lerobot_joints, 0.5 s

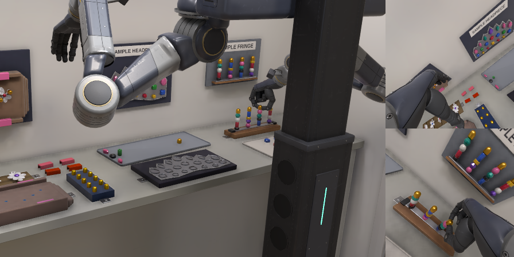R joints 93 56 -96 103 56 -52 1, 458 -352 900, 5 1 -100, 98 17 5, 3, tips 16 33 106, 19 58 107, 7 45 63, -10 43 56, -22 42 51. L joints 91 69 -43 116 79 -104 10, 355 400 1149, 0 0 -100, -100 0 0, 96, tips 15 12 123, 21 -106 124, 4 -106 125, -13 -107 122, -28 -104 102. Torso joints 625. Base. Camera -941 947 1434, 77 -55 -31, -57 -82 6
{"right_j1.pos": 93.4, "right_j2.pos": 56.3, "right_j3.pos": -96.3, "right_j4.pos": 102.5, "right_j5.pos": 55.6, "right_j6.pos": -51.8, "right_j7.pos": 0.6, "right_grip.pos": 3, "right_thumb_x.pos": 15.6, "right_thumb_y.pos": 33.3, "right_thumb_z.pos": 106.4, "right_index_x.pos": 18.6, "right_index_y.pos": 57.8, "right_index_z.pos": 107.3, "right_middle_x.pos": 6.7, "right_middle_y.pos": 45.3, "right_middle_z.pos": 62.6, "right_ring_x.pos": -9.7, "right_ring_y.pos": 42.8, "right_ring_z.pos": 56.2, "right_little_x.pos": -21.9, "right_little_y.pos": 42.1, "right_little_z.pos": 51.0, "left_j1.pos": 91.2, "left_j2.pos": 69.3, "left_j3.pos": -43.0, "left_j4.pos": 116.1, "left_j5.pos": 79.3, "left_j6.pos": -104.3, "left_j7.pos": 9.9, "left_grip.pos": 100, "left_thumb_x.pos": 15.0, "left_thumb_y.pos": 12.0, "left_thumb_z.pos": 123.1, "left_index_x.pos": 21.1, "left_index_y.pos": -105.6, "left_index_z.pos": 124.2, "left_middle_x.pos": 4.0, "left_middle_y.pos": -106.2, "left_middle_z.pos": 125.3, "left_ring_x.pos": -12.6, "left_ring_y.pos": -106.9, "left_ring_z.pos": 121.5, "left_little_x.pos": -28.2, "left_little_y.pos": -104.4, "left_little_z.pos": 102.2, "t1.pos": 625.1, "forward.pos": 0.0, "left.pos": 0.0, "turn_left.pos": 0.0}

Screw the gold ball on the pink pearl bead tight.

{"right_j1.pos": 87.1, "right_j2.pos": 40.7, "right_j3.pos": -93.1, "right_j4.pos": 110.2, "right_j5.pos": 12.4, "right_j6.pos": -76.1, "right_j7.pos": 48.4, "right_grip.pos": 0, "right_thumb_x.pos": 22.5, "right_thumb_y.pos": 47.7, "right_thumb_z.pos": 98.3, "right_index_x.pos": 21.6, "right_index_y.pos": 43.5, "right_index_z.pos": 99.6, "right_middle_x.pos": 6.7, "right_middle_y.pos": 44.5, "right_middle_z.pos": 63.2, "right_ring_x.pos": -9.8, "right_ring_y.pos": 43.1, "right_ring_z.pos": 56.2, "right_little_x.pos": -21.6, "right_little_y.pos": 42.1, "right_little_z.pos": 50.9, "left_j1.pos": 91.2, "left_j2.pos": 69.2, "left_j3.pos": -43.0, "left_j4.pos": 116.0, "left_j5.pos": 79.2, "left_j6.pos": -104.2, "left_j7.pos": 9.8, "left_grip.pos": 100, "left_thumb_x.pos": 15.0, "left_thumb_y.pos": 12.0, "left_thumb_z.pos": 123.1, "left_index_x.pos": 21.1, "left_index_y.pos": -105.6, "left_index_z.pos": 124.2, "left_middle_x.pos": 4.0, "left_middle_y.pos": -106.2, "left_middle_z.pos": 125.3, "left_ring_x.pos": -12.6, "left_ring_y.pos": -106.9, "left_ring_z.pos": 121.5, "left_little_x.pos": -28.2, "left_little_y.pos": -104.4, "left_little_z.pos": 102.2, "t1.pos": 625.2, "forward.pos": 0.0, "left.pos": 0.0, "turn_left.pos": 0.0}
